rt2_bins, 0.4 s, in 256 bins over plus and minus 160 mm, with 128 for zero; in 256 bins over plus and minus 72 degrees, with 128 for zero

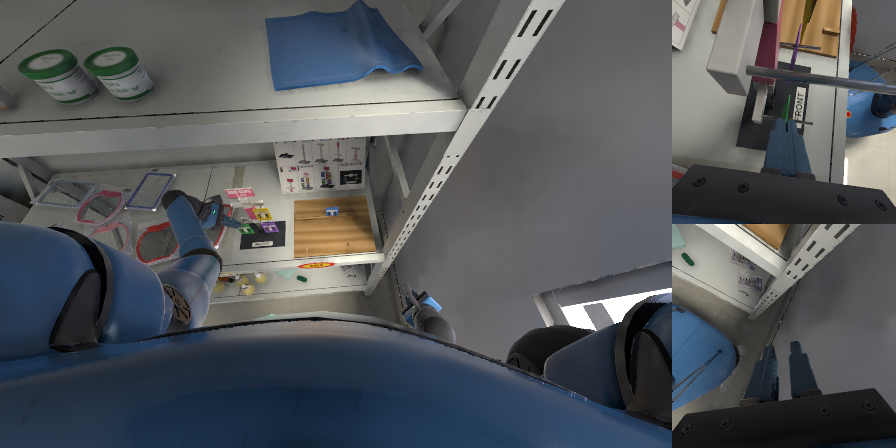R 262 -228 948, 52 -4 -85, 65 -62 43, 18. L 483 452 914, 11 -56 -82, -98 -19 0, 1. Base. Camera 95 7 1709, 48 5 -88, 11 -99 0

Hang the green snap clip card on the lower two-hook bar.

0 128 128 128 128 128 128 207 128 128 128 128 128 128 207 128 128 128
